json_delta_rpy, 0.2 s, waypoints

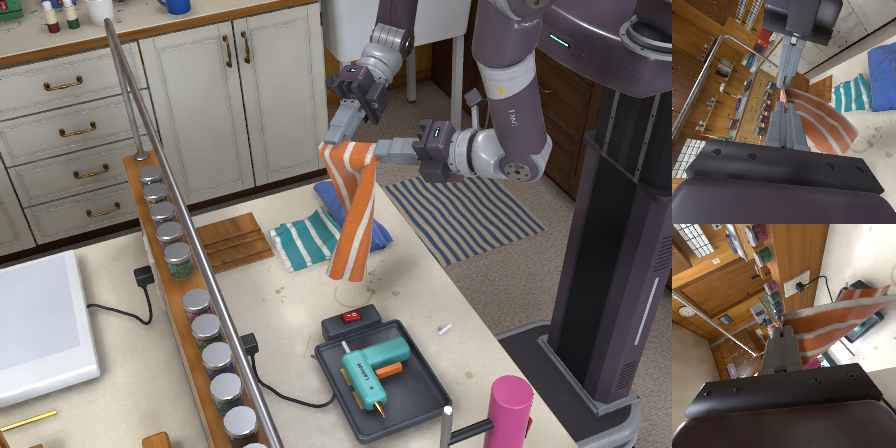R 485 -34 1106, 72 58 -37, -43 -5 -90, 3. L 434 51 1122, 62 -74 -26, -46 -7 -89, 3. Base. Camera 823 925 1780, -25 -72 -64, -93 36 -4

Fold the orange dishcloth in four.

{"right": {"position": {"x": -4.1, "y": -0.8, "z": -0.4}, "rotation": {"roll": -2.8, "pitch": 0.7, "yaw": -3.0}, "grip": 0.00}, "left": {"position": {"x": 0.0, "y": 3.3, "z": -4.0}, "rotation": {"roll": -2.9, "pitch": 1.8, "yaw": -2.5}, "grip": 0.05}}
